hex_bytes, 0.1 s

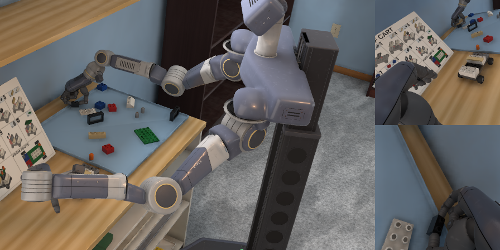R -338 1084 1789, -2 100 -1, -98 -2 -21, 16, tips 17 25 107, 17 67 108, 6 44 66, -10 40 59, -21 40 53. L -268 928 1068, 13 94 33, 45 24 -86, 96, tips 15 12 123, 21 -106 124, 4 -106 125, -13 -107 122, -28 -104 102. Base. Camera 1098, 6 53 84, 99 -11 0

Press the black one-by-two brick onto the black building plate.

8398067A78017FF80EFE7800800800800800800800800800800800800800800800800800800800800800000800800800800800800800800800800800800800800800800800800
